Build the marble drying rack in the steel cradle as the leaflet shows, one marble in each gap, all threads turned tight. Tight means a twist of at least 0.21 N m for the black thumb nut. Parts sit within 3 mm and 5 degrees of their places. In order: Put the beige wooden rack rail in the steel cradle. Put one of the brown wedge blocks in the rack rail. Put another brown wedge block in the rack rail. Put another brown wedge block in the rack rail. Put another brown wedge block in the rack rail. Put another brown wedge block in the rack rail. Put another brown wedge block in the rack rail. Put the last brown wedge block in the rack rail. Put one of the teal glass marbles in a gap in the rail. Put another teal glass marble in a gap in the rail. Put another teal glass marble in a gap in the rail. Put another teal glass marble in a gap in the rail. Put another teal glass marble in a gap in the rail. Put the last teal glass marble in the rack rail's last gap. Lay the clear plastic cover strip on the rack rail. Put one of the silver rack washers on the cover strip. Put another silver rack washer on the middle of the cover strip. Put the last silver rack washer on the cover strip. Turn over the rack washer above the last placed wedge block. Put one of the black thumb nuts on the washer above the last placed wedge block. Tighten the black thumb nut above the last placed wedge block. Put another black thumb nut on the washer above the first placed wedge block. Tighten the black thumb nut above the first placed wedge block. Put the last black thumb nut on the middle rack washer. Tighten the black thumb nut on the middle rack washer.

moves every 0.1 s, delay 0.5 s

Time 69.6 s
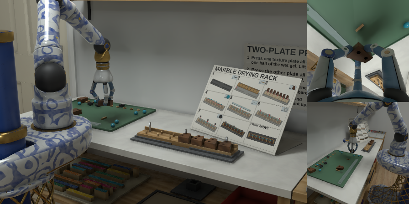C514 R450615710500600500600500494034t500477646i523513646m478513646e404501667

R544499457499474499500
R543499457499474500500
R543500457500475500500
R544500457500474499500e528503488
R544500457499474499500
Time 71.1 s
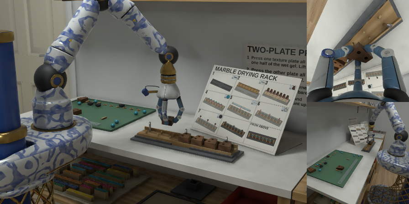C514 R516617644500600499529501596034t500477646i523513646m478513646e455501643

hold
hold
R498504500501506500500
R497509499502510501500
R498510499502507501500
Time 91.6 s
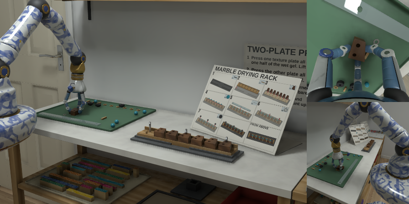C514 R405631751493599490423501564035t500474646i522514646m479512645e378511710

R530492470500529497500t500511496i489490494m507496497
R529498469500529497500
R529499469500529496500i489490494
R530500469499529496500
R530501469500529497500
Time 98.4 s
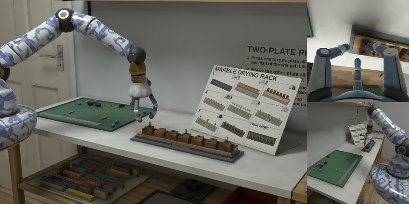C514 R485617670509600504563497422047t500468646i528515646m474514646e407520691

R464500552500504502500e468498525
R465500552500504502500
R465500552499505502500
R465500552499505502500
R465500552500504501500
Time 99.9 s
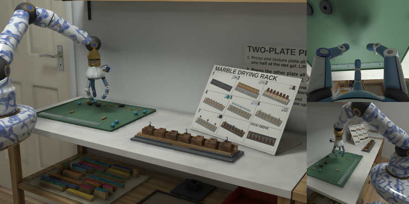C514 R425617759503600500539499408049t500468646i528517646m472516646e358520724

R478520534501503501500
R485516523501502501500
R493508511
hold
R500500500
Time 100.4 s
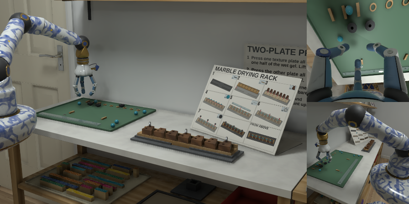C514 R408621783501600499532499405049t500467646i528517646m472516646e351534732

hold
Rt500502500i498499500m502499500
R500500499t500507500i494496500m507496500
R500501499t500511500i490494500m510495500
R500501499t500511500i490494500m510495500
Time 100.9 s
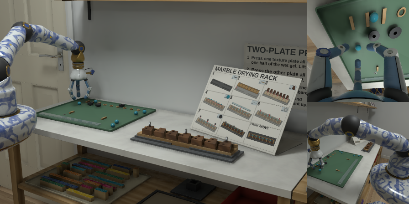C514 R402627792500600499530500405050t500467646i528517646m472516646e351539734

R500502499t500502499i497498499m503498499
R499502499t500505498i492495497m508495497
R499504498t500500501i500499500m500499500
R499506498t500504500i495497499m504498499
R499509498t500506498i493496497m507496497
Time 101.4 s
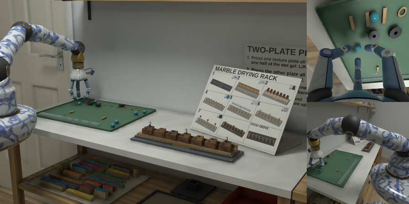C514 R402628791500600500530500405028t500479646i519511646m481511646e351539734

R499512499t500499500i501501501m499501501
R500514499t500502499i498499499m503499499
R500509499t500497502i504503503m496502503
Rt500501500i499500500m501500500
R500500500t500504499i495497498m505497498
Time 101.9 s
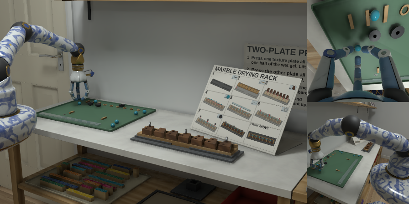C514 R402630791500600500530500405019t500482645i514508645m485508645e351539734

Rt500499501i502501501m498501501
hold
Rt500500501i500500501m500500501
Rt500505498i494496497m506496497
Ri493496497m507496497
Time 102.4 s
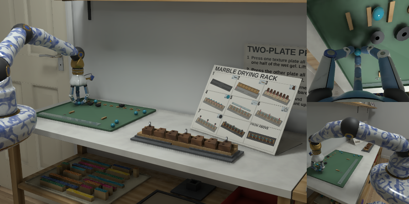C514 R401634791500600500530500405017t500482645i514508645m486508645e351541735

Rt500501501i501501501m499501501
Rt500502500i498499500m502499500
Rt500504498i495497498m505497498
R500494500i494496497m506496497
R500484500t500505498i493496497m507496497
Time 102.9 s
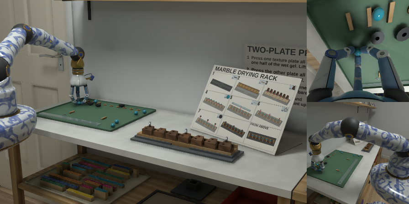C514 R402634791500600500530500405016t500483646i514508645m487508645e351541735

R503471496
R508460489i494497497m506497497
R517461477e500474489
R528476462
R536490452
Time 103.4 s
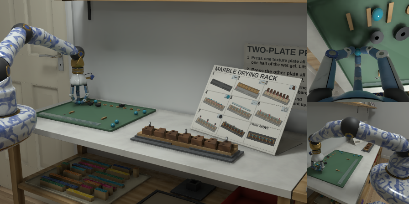C514 R402630790500600500530500405015t500484646i513508646m487508646e351539734

R539497449
R539499448
R539500448
R539500448e522492490
R539500448499500499500
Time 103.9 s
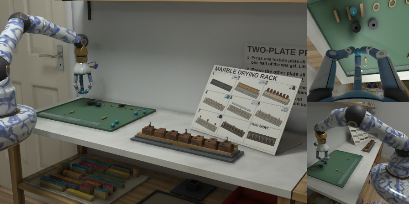C514 R413617775500600500530501405015t500484646i513508646m487508646e353526728

R539499448
R539499448
R539500448
R539500448
R539499449e532504486
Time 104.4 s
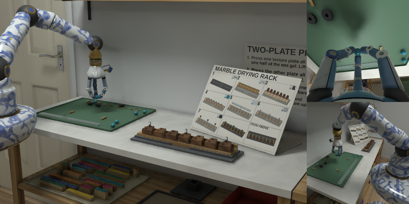C514 R437616744500600500530500405015t500484646i513508646m487508646e365520722

R539499449e533506485
R539500448500501499500e534507482
R539500447e535509479
R539500448
R539500449
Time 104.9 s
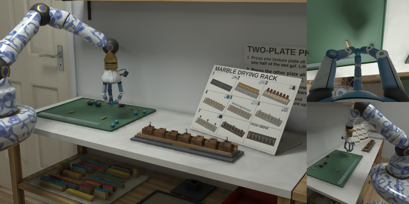C514 R456616719500600500530500405015t500484646i513508646m487508646e383519714

R539499449
R539500448
R539500448
R538500450
R533500456
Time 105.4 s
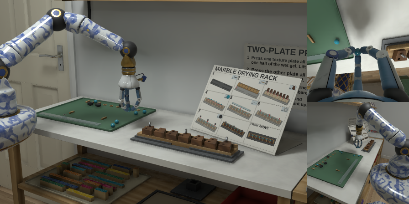C514 R479616688500600499529499404015t500484646i513508646m487508646e402525702

R525500466
R516499479
R507499492
R502500499
R500500500500500499500
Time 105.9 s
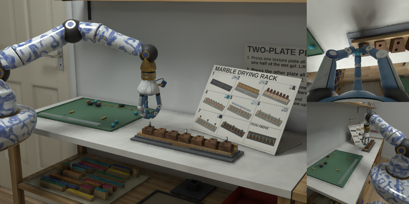C514 R499616662499600499529499404015t500484646i513508646m487508646e421536682

R500500500
hold
R500504501
R499512502
R499518502
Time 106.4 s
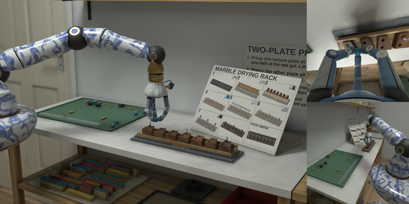C514 R502616658500600499529499404015t500484646i513508646m487508646e424539677

R499517501e502508504
R500512500e502507503
Re501504502
R500501500
hold
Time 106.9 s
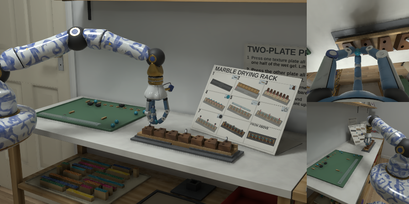C514 R501621659500600499529499404015t500484646i513508646m487508646e424541678

hold
Rt500503499i497498499m503498499
Rt500501500i499500500m501500500
Rt500499500i501500500m499500500
Rt500498500i501501500m499501500
Rt500497500i502501500m498501500
Rt500498500
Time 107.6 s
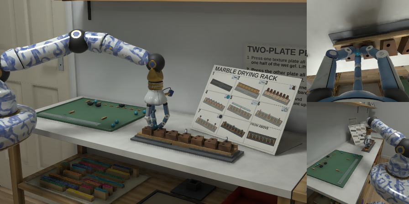C514 R502624659501600499529499404015t500484646i513508646m487508646e424543678

hold
Rm498500500
hold
Rt500498501i501501500
R500495500
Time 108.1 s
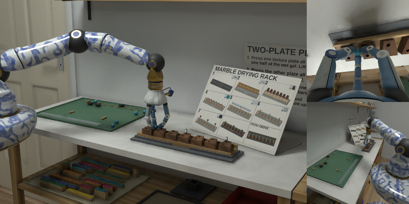C514 R501624659501600499529499404019t500482646i515509646m486509646e424543678

R500483501m500501500
R494477510501498500500i501500500
R483484530502495501500m500501500
R474492547502492502500m499500501
R470497555502491502500
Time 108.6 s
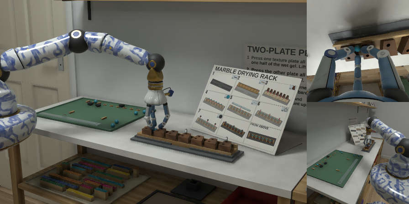C514 R501623659500600499529499404021t500481647i515509646m484509646e424542678

R467499557502491502500
R467499557503491502500i501500501e473485531
R468499557503491502500
R468500557503490502500
R467500557503490502500
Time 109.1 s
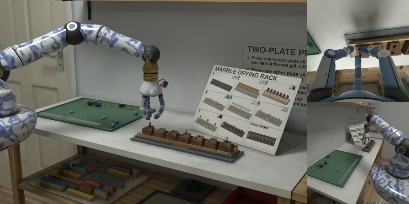C514 R492617676499600502539502408023t500480647i516509646m483510647e415532689

R468499556503491501500
R468500556503491501500
R468500557503491501500
R468500556503491502500e479500518
R468499556503491501500
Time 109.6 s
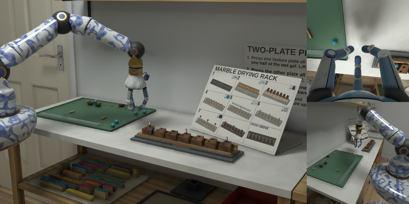C514 R476617704496600506553507416024t500480647i517510647m483510647e401524703

R468500556504491501500
R468500557504491501500
R469500557504491501500
R468500556504491501500
R468500555504491500500
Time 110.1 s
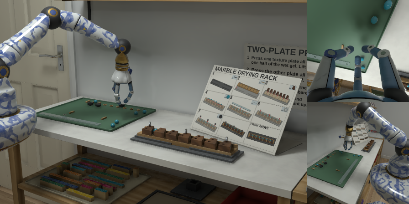C514 R458616735493599510566512426024t500480647i517510647m483510647e388522713

R469503555504491500500e487515516
R469508555504491500500
R470515554504491500500
R475518545504493500500
R482517533504495500500
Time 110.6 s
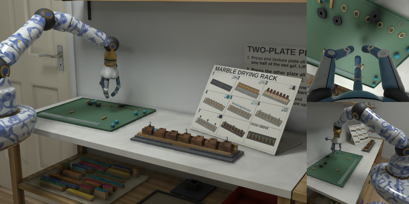C514 R439617769490598516579517441024t500480647i517510647m483510647e380525720

R489511520503497500500
R496505509
hold
hold
hold
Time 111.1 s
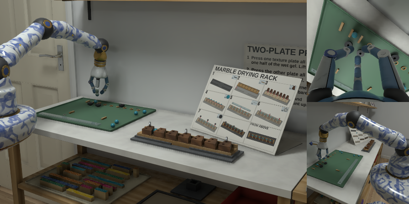C514 R424623793487597519586520453023t500480647i517510647m483510647e377538728

R499510502
R499520504
R500522503
R500517501
R500510500
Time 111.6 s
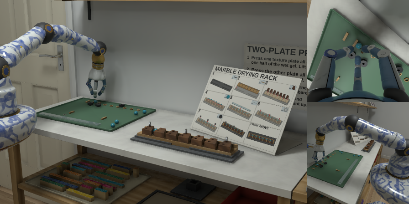C514 R423625797487597520587521455023t500480647i517510647m483510647e377539729

hold
Rm500501500
hold
Rt500503500i497499500m503500500
Rt500506500i495497500m505498500
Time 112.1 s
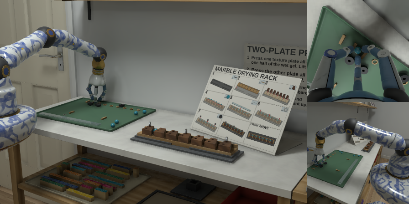C514 R422634798487597520587521455023t500480647i517510647m483509647e378545730

Ri495497500
Rm503499500
Rt500503498i495497497m504498498
Rt500505497i492496495m507496496
R500498500
R500488500m506497496
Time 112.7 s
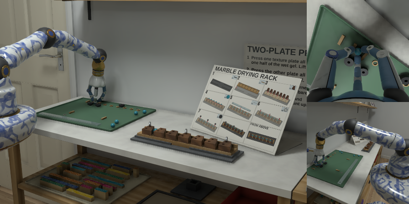C514 R422634798487597520587521455017t500484647i515508648m486507647e378545730

R500476498
R502463490i494496497
R505457480499499499500e491468491
R510467461497499498500
R514483446496499498500
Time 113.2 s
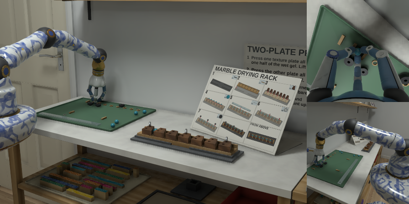C514 R422631798487597520587521455015t500484647i514508647m487507646e378544730

R517494438496498498500
R517499437496498498500
R517500437495498497500
R517500436495498497500
R517500436495499498500
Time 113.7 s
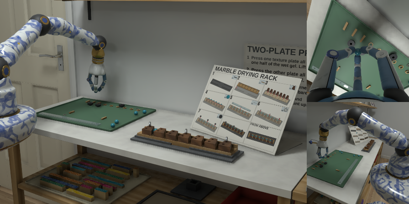C514 R427616783489598518588518456015t500484647i514508647m487507646e374526724

R517500435495499498500e505487485
R518500435495498498500
R517500436495498498500
R518500436495499497500
R518500436495499497500
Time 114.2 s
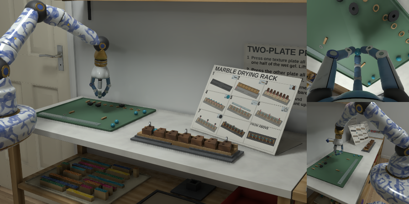C514 R436616749493599512590511457015t500484647i514508647m487507646e375513713

R517499438496498498500
R516500442496498498500
R513500454496499498500
R508500468
R504500483498500499500
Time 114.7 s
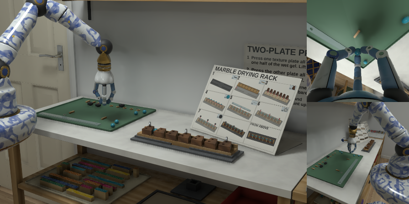C514 R447616711498600504591503460015t500484647i514508647m487507646e380507704

hold
hold
hold
hold
Rt500505497m505497498 B500496500
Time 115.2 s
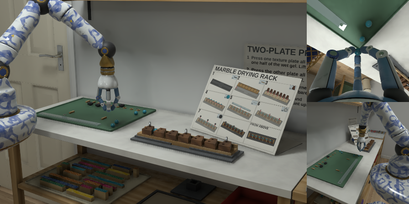C514 R452616692501600499592499461015t500484647i514508647m487507646e386506697

B500488500
B500479500
B500472500
B500465500
B500458500
